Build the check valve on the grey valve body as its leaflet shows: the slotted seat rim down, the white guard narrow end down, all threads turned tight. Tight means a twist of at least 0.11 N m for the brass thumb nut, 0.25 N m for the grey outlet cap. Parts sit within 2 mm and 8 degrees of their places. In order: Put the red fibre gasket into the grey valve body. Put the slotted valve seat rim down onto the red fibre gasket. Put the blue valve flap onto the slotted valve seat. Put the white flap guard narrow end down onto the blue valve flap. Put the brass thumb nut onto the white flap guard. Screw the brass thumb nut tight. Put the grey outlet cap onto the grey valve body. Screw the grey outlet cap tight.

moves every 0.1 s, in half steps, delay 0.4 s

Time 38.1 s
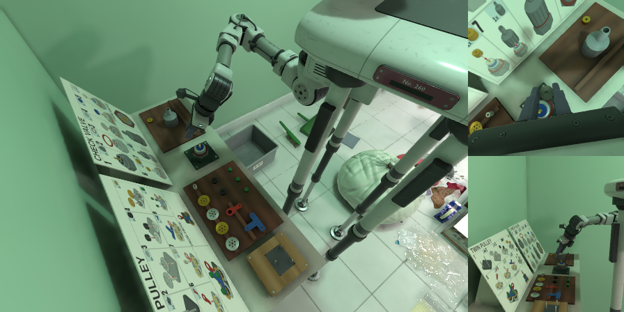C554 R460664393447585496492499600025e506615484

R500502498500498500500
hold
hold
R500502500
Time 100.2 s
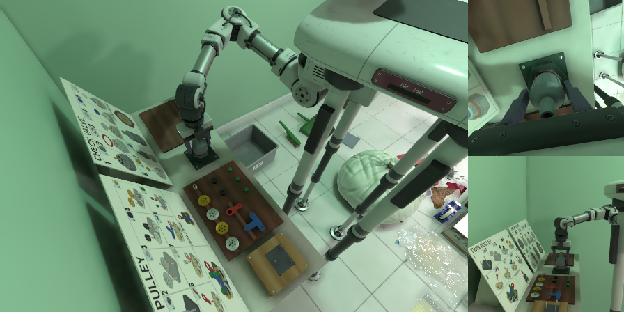C554 R468675388500600500584500554065e500604472

R500500500498394500500
R500500500498394502500
R500500500500394502500
R500500500500394500500
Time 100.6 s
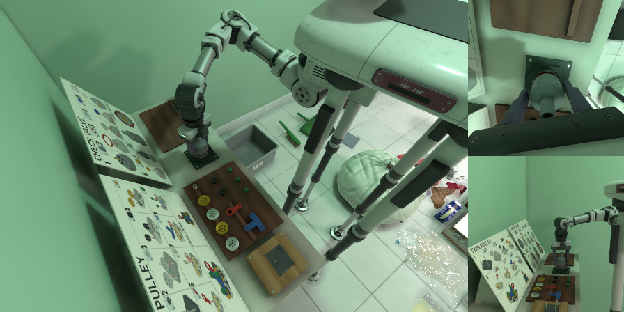C554 R468675388500600500538500592065e499608473

R500500500500394500500
R500500500498394500500
R500500502498392500500
R500500502500394500500
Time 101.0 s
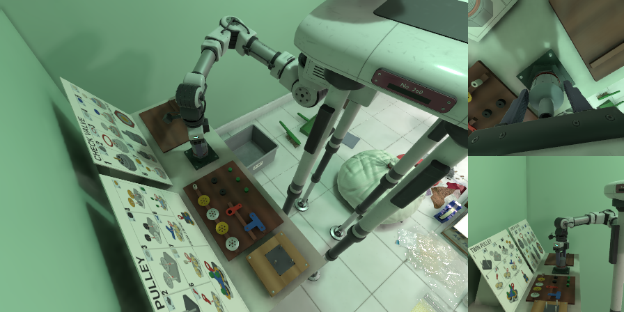C554 R468675388500600500462500593065e498613474

R500500500500394502500
R500500498498394500500
R500500500500394500500e497526503
R500502502500394500500
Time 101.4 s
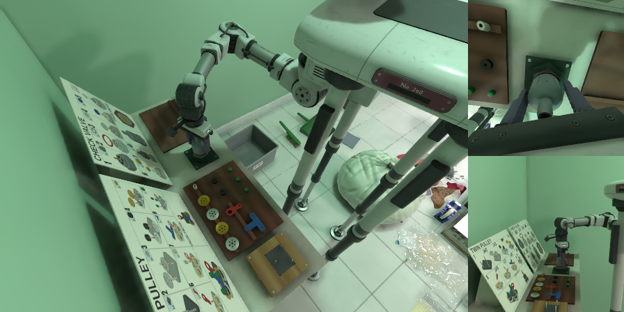C554 R468675388500600500412500548065e497617474

R500502500500392500500
R500500500500392500500
R500500500498394500500
R500500500498394500500
